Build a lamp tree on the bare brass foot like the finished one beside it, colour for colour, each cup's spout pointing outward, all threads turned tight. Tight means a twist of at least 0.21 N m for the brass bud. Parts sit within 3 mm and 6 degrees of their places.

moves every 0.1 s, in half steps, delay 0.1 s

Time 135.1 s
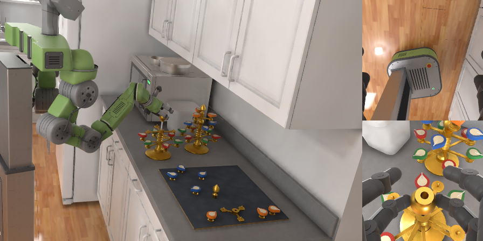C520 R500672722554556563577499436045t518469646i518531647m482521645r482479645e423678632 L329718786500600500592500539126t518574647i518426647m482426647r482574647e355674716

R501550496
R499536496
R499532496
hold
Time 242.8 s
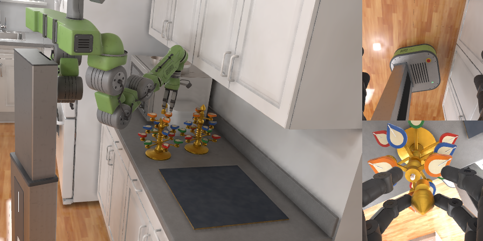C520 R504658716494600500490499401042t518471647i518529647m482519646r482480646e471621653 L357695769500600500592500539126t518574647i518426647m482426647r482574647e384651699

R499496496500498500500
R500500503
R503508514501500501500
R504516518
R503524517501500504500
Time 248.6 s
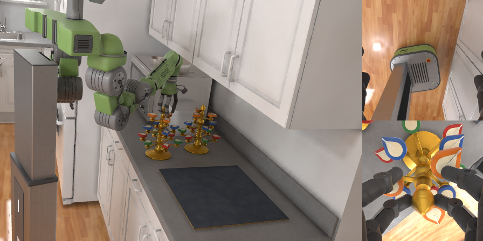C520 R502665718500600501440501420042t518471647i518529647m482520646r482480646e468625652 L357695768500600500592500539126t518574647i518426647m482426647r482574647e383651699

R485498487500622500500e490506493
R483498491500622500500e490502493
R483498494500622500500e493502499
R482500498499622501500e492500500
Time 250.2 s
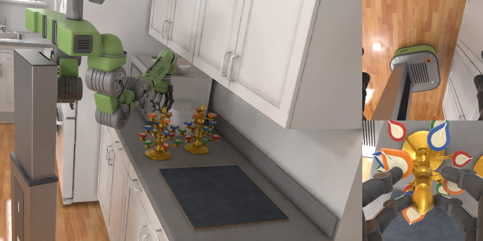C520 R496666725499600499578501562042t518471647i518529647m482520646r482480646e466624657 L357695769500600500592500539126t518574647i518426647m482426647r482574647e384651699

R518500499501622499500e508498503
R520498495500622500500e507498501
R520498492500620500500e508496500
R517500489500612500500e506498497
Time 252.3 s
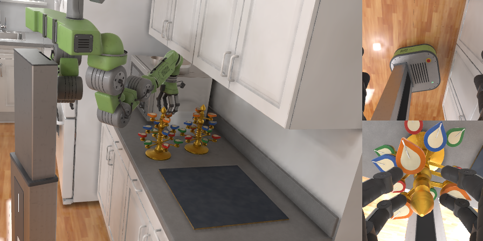C520 R503666724500600501564501423042t518471647i518529647m482528646r482472647e469623657 L357695769500600500592500539126t518574647i518426647m482426647r482574647e384651699

R483498505500398500500
R483498503500386500500
R482498498500380500500
R482498496500380500500e493512501
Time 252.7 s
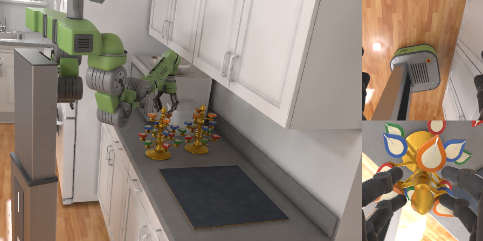C520 R500666725500600500597500478042t518471647i518529647m482528646r482472647e468625658 L357695769500600500592500539126t518574647i518426647m482426647r482574647e384651699

R480500491500380500500e493506496
R483498489500380500500e490500490 Le500502500
R485498484500380500500e493500490
R489498483500380500500e493500487 Le499502501
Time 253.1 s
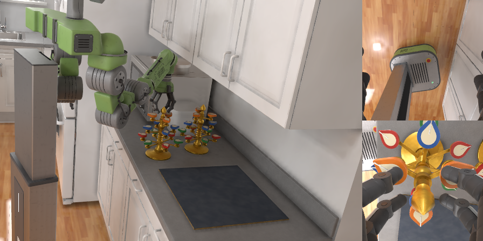C520 R496666725500600500580500560042t518471647i518529647m482528646r482472647e466627657 L357695769500600500592500539126t518574647i518426647m482426647r482574647e384651699

R492500480500378500500e494500486 Le499504501
R496500479500378500500e497500489
R500500477499378501500e500506489
R504498479499380499500e503506492
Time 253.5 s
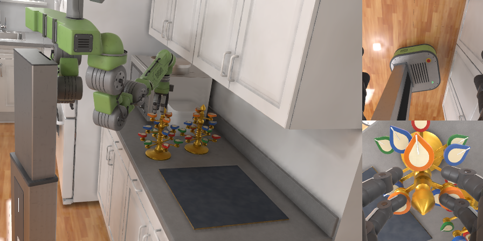C520 R494666721500600500494500600042t518471647i518529647m482528646r482472647e465628653 L357695769500600500592500539126t518574647i518426647m482426647r482574647e383652699

R507498482500380500500e503504492
R510498482500380500500e506502494
R513498485500378500500e507500496
R516500487499380499500e508500500
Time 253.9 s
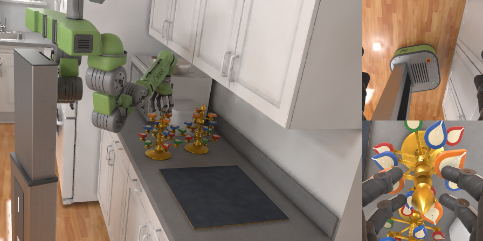C520 R496666717500600500420500560042t518471647i518529647m482528646r482472647e465629651 L357695769500600500592500539126t518574647i518426647m482426647r482574647e383652699

R517498492500380500500e508496503
R518500496500380500500e510494504
R517500500500378500500e510492507
R516498504501378499500e510494510
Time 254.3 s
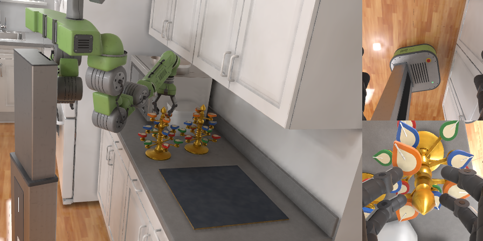C520 R499666717499600500401499489042t518471647i518529647m482528646r482472647e467628651 L357695768500600500592500539126t518574647i518426647m482426647r482574647e383652699

R513498507501378499500e510496513
R511498509501378499500e510496516
R508498511500380500500e510498516
R506498514500382500500e507500516
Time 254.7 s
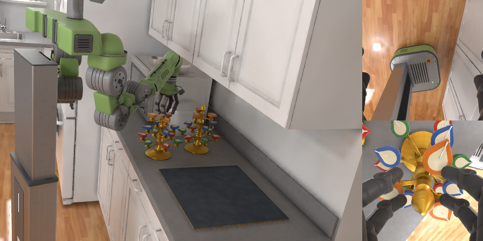C520 R503666719500600500455500411042t518471647i518529647m482528646r482472647e469627655 L357695769500600500592500539126t518574647i518426647m482426647r482574647e383652699

R501498513501388499500
R498498513501402499500
R497498506501442499500
R499498499500478500500
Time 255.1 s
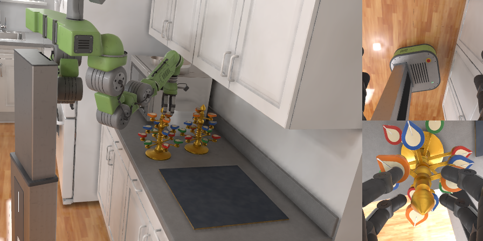C520 R503666722500600499521499402042t518471647i518529647m482528646r482472647e470628657 L357695769500600500592500539126t518574647i518426647m482426647r482574647e383652699

hold
hold
Rm500491500r500509500
Rm500486498r500515497
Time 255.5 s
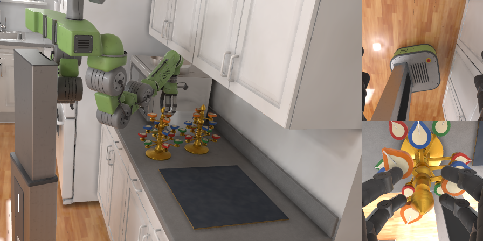C520 R503666722500600499531499405042t518471647i518529647m482528646r482472647e470629658 L357695768500600500592500539126t518574647i518426647m482426647r482574647e383652699

Rm500482495r500518495
Rm500483494r500517494
Rm500483493r500517493
hold
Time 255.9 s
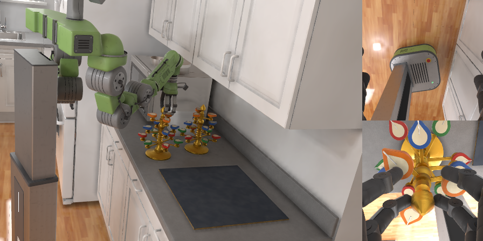C520 R503666722500600499530499405042t518471647i518529647m482519645r482480646e470629658 L357695769500600500592500539126t518574647i518426647m482426647r482574647e383652699

hold
Rr500517494
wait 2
R500498492503536500500
R500500486503574500500
R497498480503602500500
R495498480500614500500
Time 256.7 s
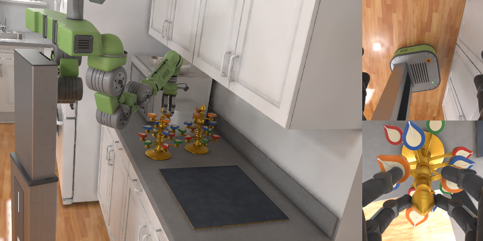C520 R503666721500600501496501400042t518471647i518529647m482519645r482480646e469627655 L357695768500600500592500539126t518574647i518426647m482426647r482574647e383652699

R492500480500618500500e492486483
R489500483500620500500e493498487
R486498486501622501500e492506491
R483498489501622501500e490504493
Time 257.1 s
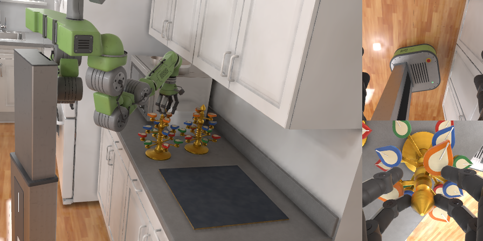C520 R502666718501600500422501437042t518471647i518529647m482519645r482480646e467626651 L357695768500600500592500539126t518574647i518426647m482426647r482574647e383652699

R482500493500620500500e492502497
R482498496499620501500e492500500
R482498501500620500500e494500503
R484500504500622500500e494500506
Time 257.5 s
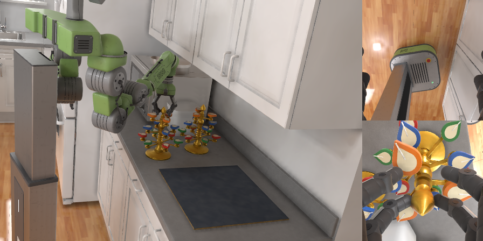C520 R498666717501600500402501519042t518471647i518529647m482519645r482480646e465627651 L357695768500600500592500539126t518574647i518426647m482426647r482574647e383652699

R484498507500622500500e497498508
R487498510501622501500e500496511
R491500514501622501500e501496513
R494498514500622500500e503494514
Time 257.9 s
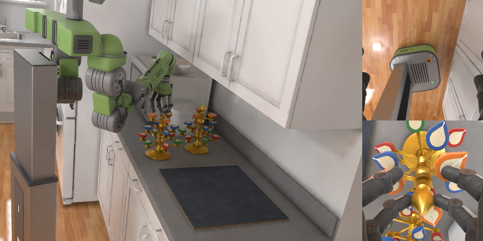C520 R495666719500600499451501587042t518471647i518529647m482519645r482480646e464626652 L357695769500600500592500539126t518574647i518426647m482426647r482574647e383652699

R497498514500620500500e504492516
R503500514500622500500e507494516
R507498513500622500500e510496516
R508498511501620499500e508496514
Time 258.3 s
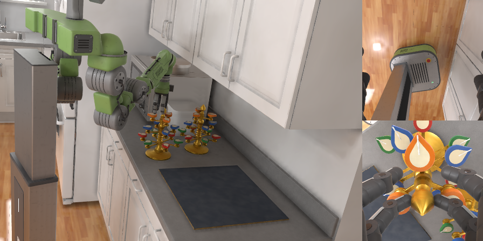C520 R495666723499600499536502593042t518471647i518529647m482519645r482480646e466625656 L357695769500600500592500539126t518574647i518426647m482426647r482574647e383652699

R513500510501620499500e508498511
R514498506501622499500e510500510
R517498503503622500500e510500507
R518498499503620500500e510498504
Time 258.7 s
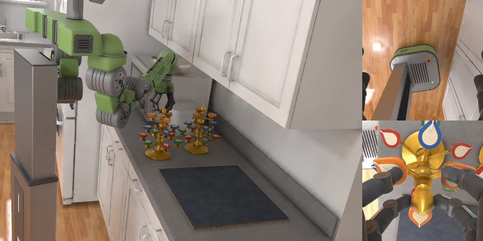C520 R497666725499600499594501533042t518471647i518529647m482520645r482480646e467624658 L357695769500600500592500539126t518574647i518426647m482426647r482574647e383652699

R517498495500620500500e508498500
R517498492500620500500e508498500
R514498489500612500500e506498497
R510498487501596499500
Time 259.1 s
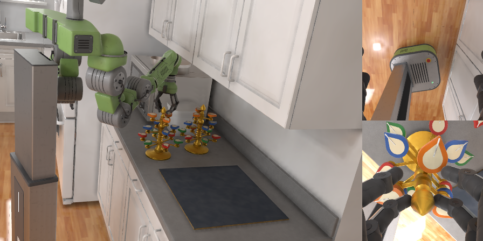C520 R501666725499600500586501450042t518471647i518529647m482519645r482480646e469624657 L357695769500600500592500539126t518574647i518426647m482426647r482574647e383652699

R506498492501558499500
R500498494500522500500
hold
hold
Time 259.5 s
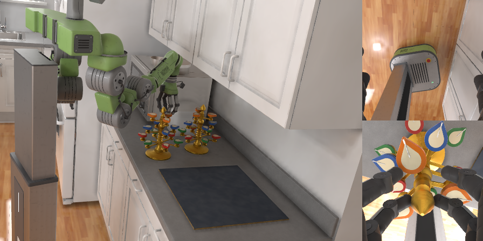C520 R502666724499600501564501423042t518471647i518529647m482519645r482480646e469622657 L357695768500600500592500539126t518574647i518426647m482426647r482574647e383652699

hold
hold
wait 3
Rm500511500r500489500
Rm500510499
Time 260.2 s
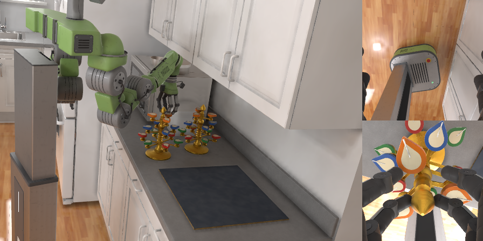C520 R502666724499600501564501423042t518471647i518529647m482520645r482480646e469622656 L357695769500600500592500539126t518574647i518426647m482426647r482574647e383652699

Rm500510499r500489499
Rm500507500r500494500
Rm500501502r500500501
Rm500499502r500503501
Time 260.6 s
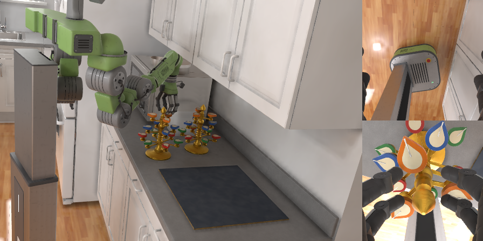C520 R502666724499600501564501423042t518471647i518529647m482531645r482469646e469622657 L357695769500600500592500539126t518574647i518426647m482426647r482574647e383652699

Rm500497502
hold
hold
hold
R494498500500464500500
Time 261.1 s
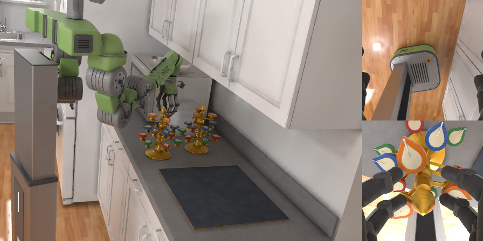C520 R502666724499600501564501423042t518471647i518529647m482528647r482472646e469622657 L357695769500600500592500539126t518574647i518426647m482426647r482574647e383652699

R490498504500426497500
R486498506500398497500e496524513 Le500498500
R483498503500388500500e494520508
R482498498500382500500e496514504 Le500498500
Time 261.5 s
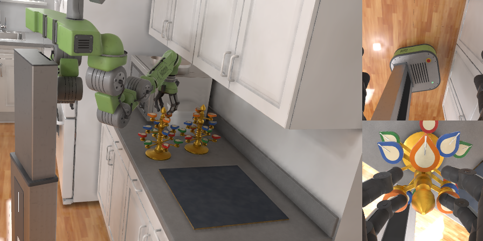C520 R500666725500600500595500468042t518471647i518529647m482528647r482472646e468626658 L357695769500600500592500539126t518574647i518426647m482426647r482574647e383651699

R482496496500380500500e492504497
R483500491500378500500e492502494
R485500487500380500500e493502493
R486498486500380500500e493502490
